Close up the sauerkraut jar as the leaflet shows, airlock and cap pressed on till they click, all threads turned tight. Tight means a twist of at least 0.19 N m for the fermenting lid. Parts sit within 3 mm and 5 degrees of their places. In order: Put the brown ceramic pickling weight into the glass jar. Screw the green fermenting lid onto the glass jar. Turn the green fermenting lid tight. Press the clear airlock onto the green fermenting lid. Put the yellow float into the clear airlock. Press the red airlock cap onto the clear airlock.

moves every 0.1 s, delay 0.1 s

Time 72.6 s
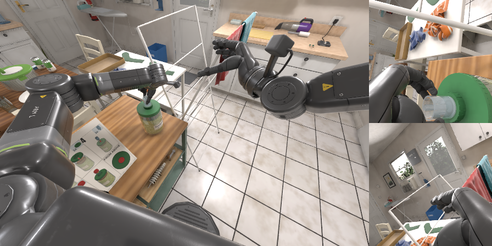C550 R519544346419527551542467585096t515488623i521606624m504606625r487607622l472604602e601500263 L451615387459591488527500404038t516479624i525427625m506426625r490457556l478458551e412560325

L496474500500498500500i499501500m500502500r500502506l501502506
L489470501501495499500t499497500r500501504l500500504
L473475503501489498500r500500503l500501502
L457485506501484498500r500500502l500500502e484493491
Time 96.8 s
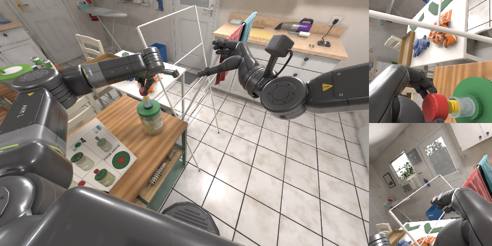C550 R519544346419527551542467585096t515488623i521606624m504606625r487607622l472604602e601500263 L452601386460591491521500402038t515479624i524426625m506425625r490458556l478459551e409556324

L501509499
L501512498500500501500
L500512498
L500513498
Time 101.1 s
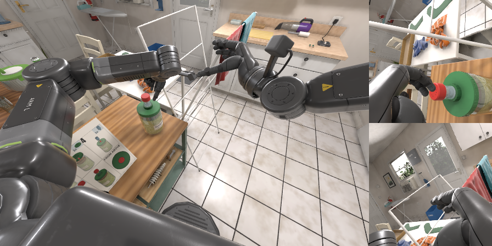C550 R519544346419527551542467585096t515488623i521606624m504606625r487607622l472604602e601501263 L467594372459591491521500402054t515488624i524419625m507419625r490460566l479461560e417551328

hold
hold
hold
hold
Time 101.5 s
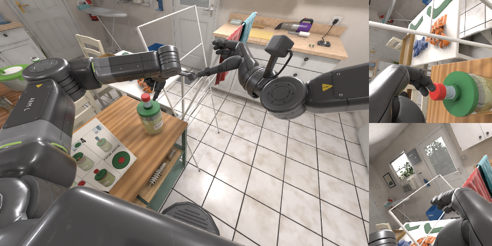C550 R519544346419527551542467585096t515488623i521606624m504606625r487607622l472604602e601501263 L467594372459591491521500402054t515488624i524419625m507419625r490460566l479461560e417551328

done
